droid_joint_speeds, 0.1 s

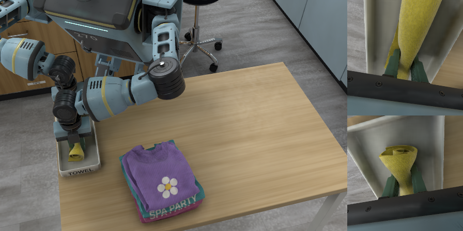R joints 132 10 -106 112 93 -73 67, 383 18 801, 0 1 -100, -55 84 1, 23. L joints 130 27 -107 97 -85 75 -78, 522 107 803, 0 -1 -100, -54 84 -1, 22. Torso joints 319. Base. Camera 1142 650 1828, -63 -21 -75, -32 95 1

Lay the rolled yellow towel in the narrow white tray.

[0.05, 0.02, 0.06, 0.02, 0.07, -0.05, -0.01, 0.80, 0.05, 0.01, 0.04, 0.00, 0.05, 0.06, -0.01, 0.80, -0.001, 0.000, 0.000, 0.00]
